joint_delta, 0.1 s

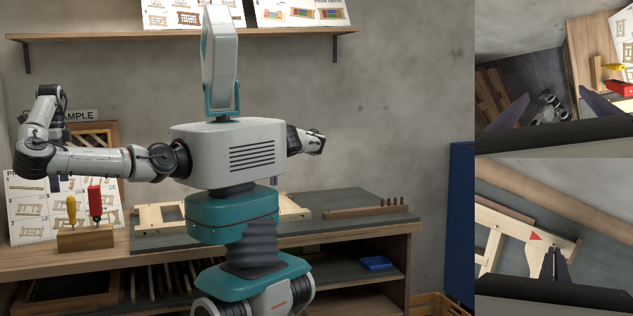R joints 62 65 -49 64 -107 99 4, 475 -568 103, -1 1 -100, -19 -98 -1, 5. L joints 151 81 -119 110 -70 115 -87, 331 419 306, 0 0 -100, 88 -47 0, 128. Torso joints 332. Base. Camera -1072 835 620, 78 -60 -19, -62 -79 -4

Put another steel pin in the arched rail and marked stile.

R501493497494494491497495 B500500500
